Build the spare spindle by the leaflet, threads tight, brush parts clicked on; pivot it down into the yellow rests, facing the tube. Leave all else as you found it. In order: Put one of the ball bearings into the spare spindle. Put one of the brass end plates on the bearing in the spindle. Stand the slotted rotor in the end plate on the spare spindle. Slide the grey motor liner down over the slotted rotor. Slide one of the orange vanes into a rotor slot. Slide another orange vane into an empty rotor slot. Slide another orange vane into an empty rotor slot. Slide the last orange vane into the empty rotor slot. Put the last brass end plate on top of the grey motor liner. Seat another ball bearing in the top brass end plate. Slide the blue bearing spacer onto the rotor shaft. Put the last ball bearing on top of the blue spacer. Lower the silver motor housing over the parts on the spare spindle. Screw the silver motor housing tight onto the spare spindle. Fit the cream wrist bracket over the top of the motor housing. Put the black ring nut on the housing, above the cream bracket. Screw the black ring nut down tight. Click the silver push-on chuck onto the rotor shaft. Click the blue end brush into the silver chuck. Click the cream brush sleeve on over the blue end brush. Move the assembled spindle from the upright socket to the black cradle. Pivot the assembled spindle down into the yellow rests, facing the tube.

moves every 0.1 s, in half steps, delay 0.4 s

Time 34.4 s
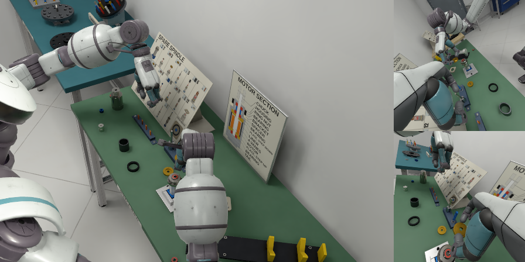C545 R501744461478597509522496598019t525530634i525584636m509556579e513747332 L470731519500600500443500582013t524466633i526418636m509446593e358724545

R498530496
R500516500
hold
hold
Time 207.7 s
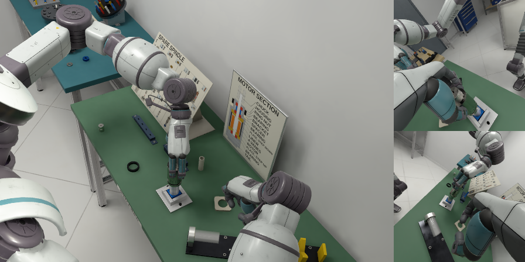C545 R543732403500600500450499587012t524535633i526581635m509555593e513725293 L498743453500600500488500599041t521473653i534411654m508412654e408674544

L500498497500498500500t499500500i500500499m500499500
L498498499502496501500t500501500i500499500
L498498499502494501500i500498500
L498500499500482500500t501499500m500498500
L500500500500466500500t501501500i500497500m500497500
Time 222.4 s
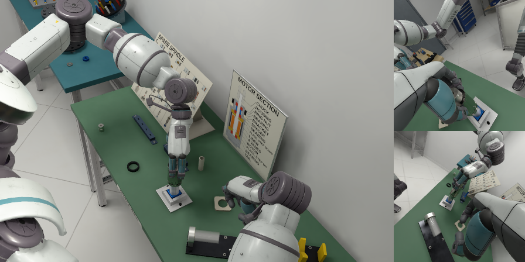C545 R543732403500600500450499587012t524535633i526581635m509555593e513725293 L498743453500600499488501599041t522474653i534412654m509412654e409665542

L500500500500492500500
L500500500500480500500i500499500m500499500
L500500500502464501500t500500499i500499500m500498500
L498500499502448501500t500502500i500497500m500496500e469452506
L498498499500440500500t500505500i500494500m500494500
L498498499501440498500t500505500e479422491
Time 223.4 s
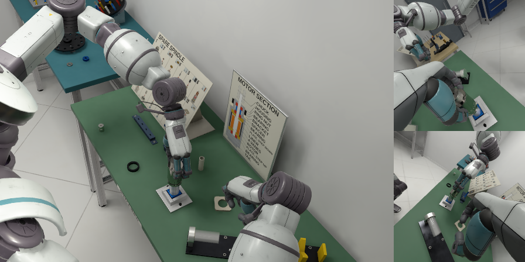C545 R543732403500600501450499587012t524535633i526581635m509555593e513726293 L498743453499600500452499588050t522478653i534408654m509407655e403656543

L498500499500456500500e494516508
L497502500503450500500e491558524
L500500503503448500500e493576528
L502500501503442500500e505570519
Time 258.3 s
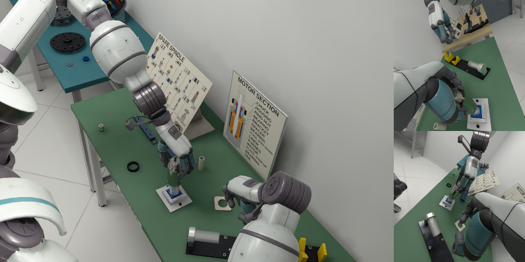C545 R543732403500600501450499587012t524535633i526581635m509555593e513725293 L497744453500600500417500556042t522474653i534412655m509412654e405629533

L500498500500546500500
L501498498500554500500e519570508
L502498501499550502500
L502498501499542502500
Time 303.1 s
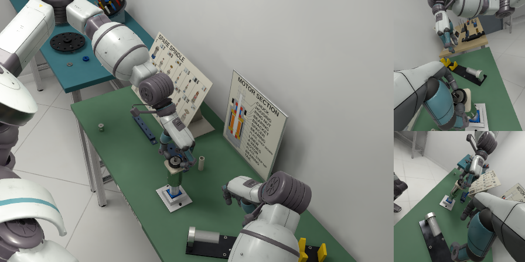C545 R543732403500600500450500587041t522515646i522600648m509554593e513726293 L498739453494599488421502562023t525472633i525412635m509444578e397649544

L501500498500556500500
L501500498499542502500
L500500500500534503500
L500500500502530501500e534506484
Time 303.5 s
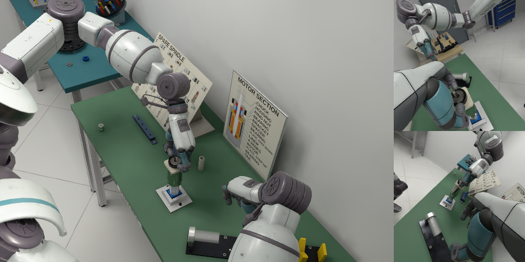C545 R543732402500600500450500587041t522515646i522600648m509554593e513726293 L498739453489599491456503590023t525472633i525412635m509444578e402666545

L501500498502518501500
hold
L499500502502502501500
hold
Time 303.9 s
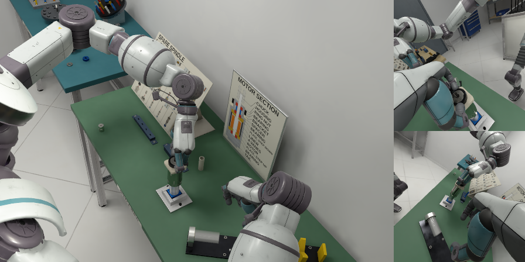C545 R543732402500600500450500587041t522515646i522600648m509554593e513726293 L498739453487599495488504599023t525472633i525412635m509444578e412672542

hold
L500500500500498500500t499495499i501506498
L500498500500496500500t500498500i501502500
Lt500501500i500499500
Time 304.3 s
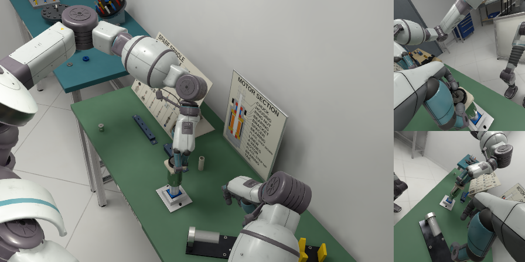C545 R543732402500600500450500587041t522515646i522600648m509554593e513726294 L498739453487599496491503600023t525472633i525412635m509444578e413672541

L500500500500494500500
L502500501500478500500t500501499i499499499
L500500503500460500500t500501500e464480515
L497500503500440500500t500503500i499497500
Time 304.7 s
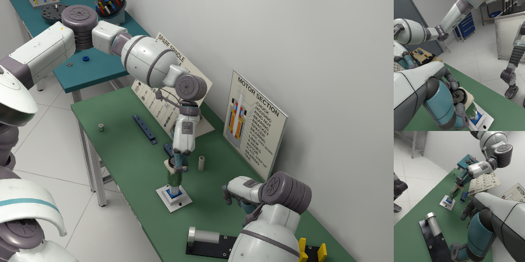C545 R543732402500600500450500587041t522515646i522600648m509554593e513726293 L498739453487599496489503599024t525472633i525411636m509444578e413672541

L496498502500424500500t500504501i499497500e435448522
L496500502500426500500i500497500
L497498500500436497500t500501500i500499500m500501505e459426502
L497502500500442497500m500500507
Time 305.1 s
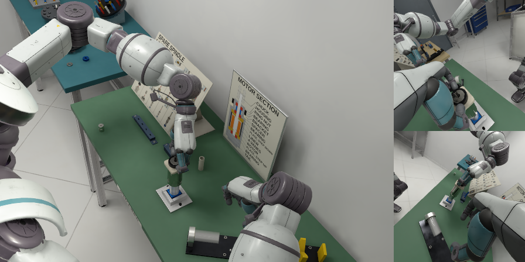C545 R543732402500600500450499587041t522515646i522600648m509554593e513726293 L499739453487599494469502595026t525474633i525410635m509444578e409670543

L497498500501448498500m500500507
L497496500500452500500t499500500m500500508e486448491
L496500499500454500500m500500507e489492501
L497502500500456500500m500501506e487528513
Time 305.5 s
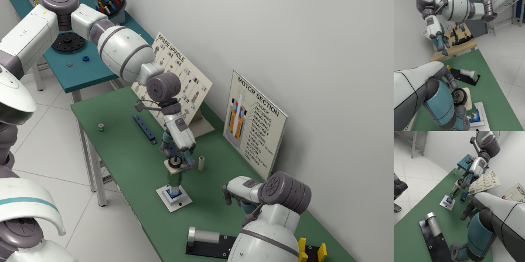C545 R543732402500600500450500587041t522515646i522600648m509554593e513725293 L498739453492599488426502567030t525477634i524407635m509445581e399658545

L497500500501450498500e490560518
L497502500503438500500e500582518
L499500502503430500500
L497500500503422500500
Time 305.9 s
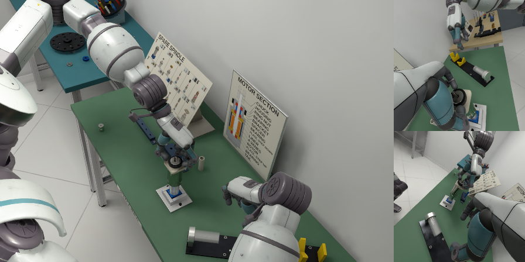C545 R543732402500600500450499587041t522515646i522600648m509554593e513726293 L498739453496599486407502537030t524477634i524407635m509445591e396648544

L498498496503416500500e568508478
L498502496503412500500
L500502497504410501500e609498450
L498502496504410501500e617496441
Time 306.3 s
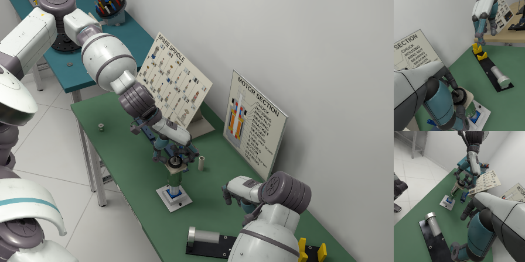C545 R543732403500600500450500587041t522515646i522600648m509554593e513726293 L498739454503599485400502491030t524477634i524407635m509446593e396661547

L497502495505410504500e616498432
Re500506503 L497504495505414504500e607490427
Re499504502 L499500494505424504500e592452423
L500500497505440504500e569436430
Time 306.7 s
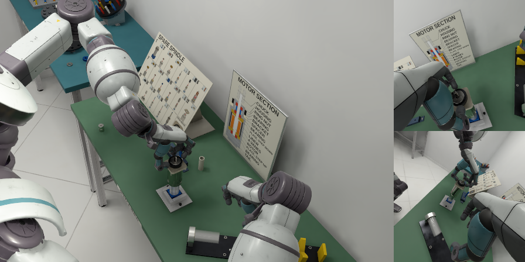C545 R543731402500600500450500587041t522515646i522600648m509554593e513725293 L498739453512599489427502432030t524477634i524407635m509446593e412663541

L500498497503456505500e547440443
L498498499502466504500e533450454
L498500499502470504500e527454458
L498500499502480504500
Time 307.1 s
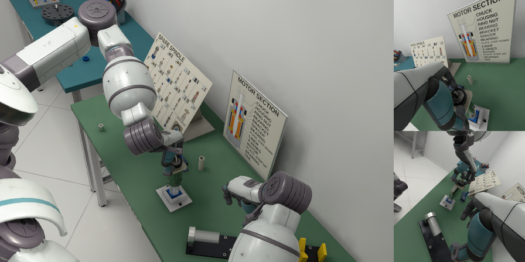C545 R543732402500600500450500586041t522515646i522600648m509554593e513726294 L497739453516599498477501403030t524477634i524407635m509446593e432659527

L501498498
hold
hold
L499500502500502500500t500498500i500502500
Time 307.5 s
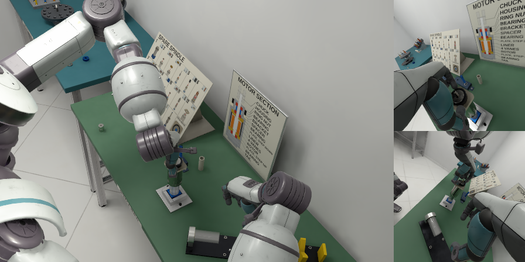C545 R543732402500600500450500586041t522515646i522600648m509554593e513726294 L497739453514599502502502400030t524477634i524407635m509446593e439649518

L500500500500504500500t500495500i500505500
L500500500500504500500
L500502500500504500500i501505500
L500500500500504500500t500499500i500501500
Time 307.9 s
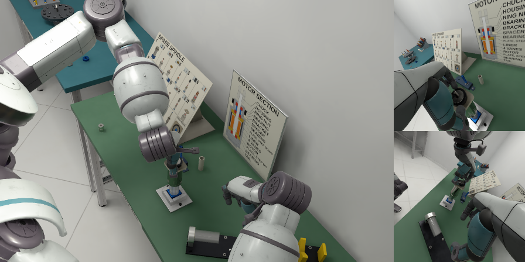C545 R543732402500600500450500587041t522515646i522600648m509554593e513726294 L497739453514599503503502400030t524477634i524407635m509446593e440648516

L500500500500504500500t500498499i500503499m500500499
L500500500500504500500t500495498i501506498m500500496
L500502500500506500500t500493498i501508497
L500500500500520500500m500500496e485488511
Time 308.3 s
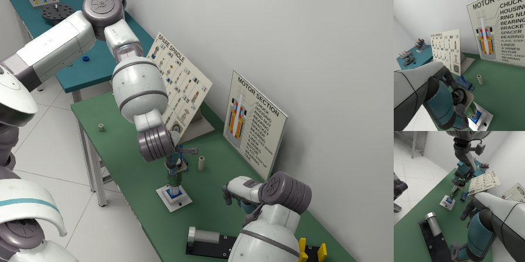C545 R543732402500600500450500587041t522515646i522600648m509554593e513726294 L497739453514599502500503400024t524473634i525411636m509446593e440647517

L500500500500540500500t500493498i501508497m500500496
L500500503498564499500i501508498m500500496e448484538
L500500503498580499500t501493498m500500496
L501498506500588497500m500500496e408492567
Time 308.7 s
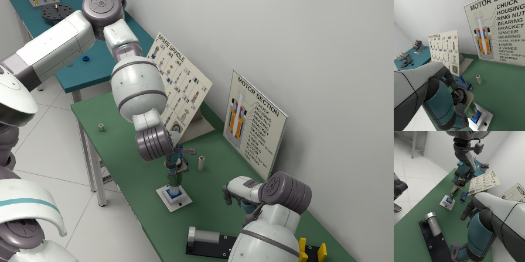C545 R543732402500600500450500587041t522515646i522600648m509554593e513726294 L497739453514599502495503400022t524472633i525412635m509446589e439647517

L502498504497592497500e398500566
L503498503497592497500m500500496
L503498503497590497500e395512561
L503500503497588497500e405508549
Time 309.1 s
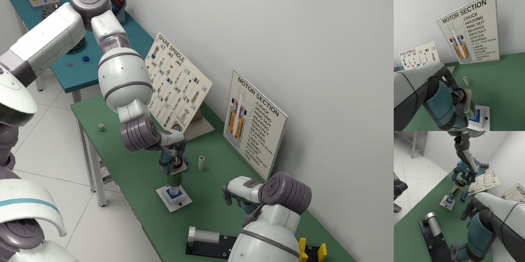C545 R543732402500600500450499587041t522515646i522600648m509554593e513726294 L497739453512599496449503414022t524472633i525412635m509446584e429644525

L502500501497586497500m500498498e421496533
L502498501496578499500
L503498500496570499500e467470502
L504498498496564499500e494440479
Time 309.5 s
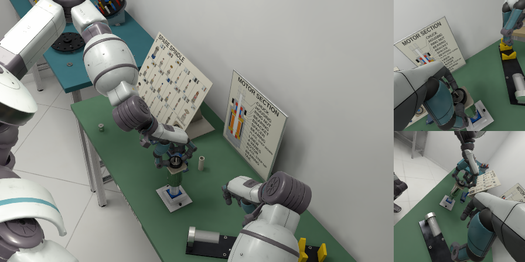C545 R543732403500600500450499587041t522515646i522600648m509554593e513726294 L498739453505599489404502472022t524472633i525412635m509446580e405645540

L504498498496552499500
L506498499497540497500e505484491
L504498501498536499500e497536516
L503500503500538500500e490574534
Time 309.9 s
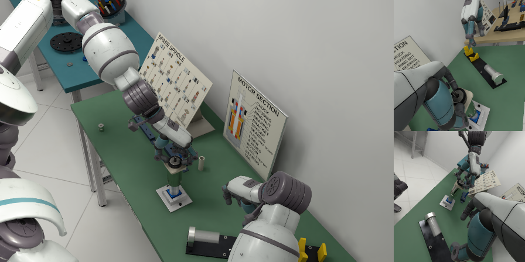C545 R543732402500600500450500587041t522515646i522600648m509554593e513726294 L497740453499599487402502520023t524472633i525412635m509444578e398641541

L502500501500542500500
L503500500500548500500
L504498498497554500500
L501498498497558500500
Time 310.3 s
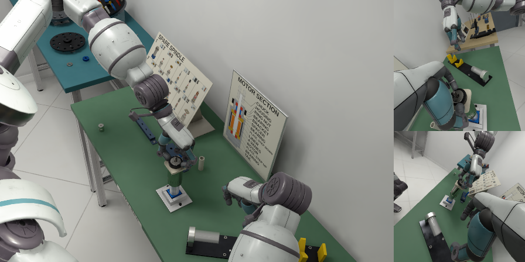C545 R543732402500600500450500587041t522515646i522600648m509554593e513726294 L498739453495599487413502549023t524472633i525412635m509444578e398637539

L501500498498564499500
L503500497500566500500
L503500497499556502500
L501500498500540503500
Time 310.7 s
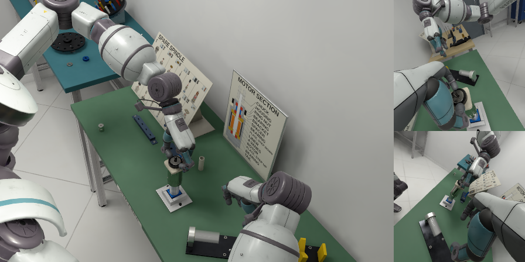C545 R543732402500600500450500587041t522515646i522600648m509554593e513726294 L498739453490599490441503581023t525472633i525412635m509444578e401660545

L500500497502532501500
L501500498502530501500
L500500500500518500500
L500500500
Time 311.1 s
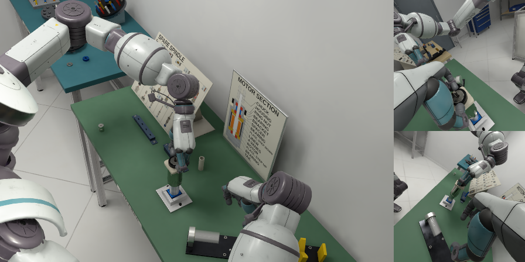C545 R543732402500600500450500587041t522515646i522600648m509554593e513726294 L498739453488599493474504597023t525472633i525412635m509444578e408669543

hold
L500500500502500501500
Lt500495499i501506498
Lt500499500i500502500
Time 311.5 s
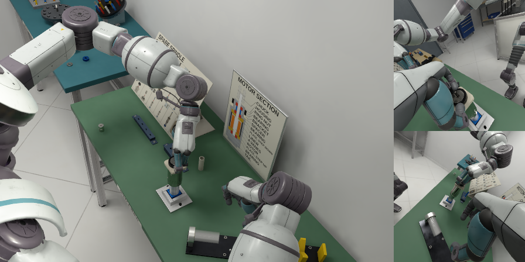C545 R543732402500600500450500586041t522515646i522600648m509554593e513726294 L498739453487599495490503599023t525472633i525412635m509444578e413673541

L500500500500498500500t500501500i500499500e496494502
L500500500500496500500e497488500
L500500500500492500500t500501500i500499500e492492504
L499500502500478500500t500501500i500499500e480490509
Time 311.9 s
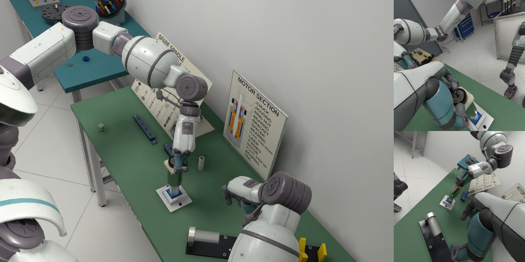C545 R543732402500600500450500587041t522515646i522600648m509554593e513726294 L498739453486599496490503600023t525472633i525412635m509444578e414673541

L499500502500458500500t500504500i499497500
L499498504500436500500t500504501i499496500
Re502500501 L497498503500422500500e435448522
L496498502500428497500t500501500i500499500m500501505
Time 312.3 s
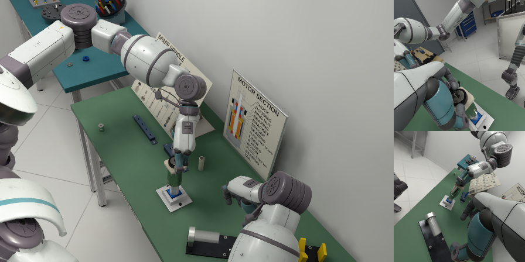C545 R543732402500600500450500587041t522515646i522600648m509554593e513726294 L498739453486599495485503599025t525473633i525410636m509444578e413671541

L497498500500438497500m500501507e459426502
L498500499500444500500m500500507
L498498499500448500500t499499500m500500508
L497500500501452498500m500500507e488446490
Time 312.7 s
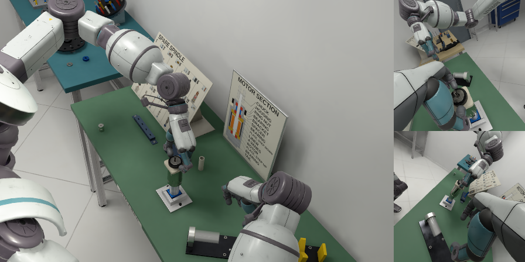C545 R543732403500600500450500587041t522515646i522600648m509554593e513726294 L498739453489599490441502581031t525477634i524407636m509444578e403664545

L496498502501456498500m499501506e486488501
L496500502500456500500e488528511
L497502500500450500500e488560521
L497502500501440498500m500500501e497580519
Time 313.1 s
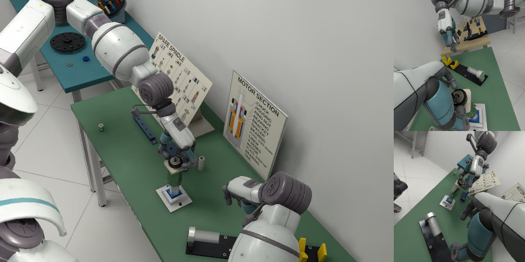C545 R543732402500600500450499587041t522515646i522600648m509554593e513726294 L498739453495599487412502548030t524477634i524407636m509445590e397647543

L497502500503430500500
L498498499503422500500
L500498497503416500500
L498502496504412501500e594502461
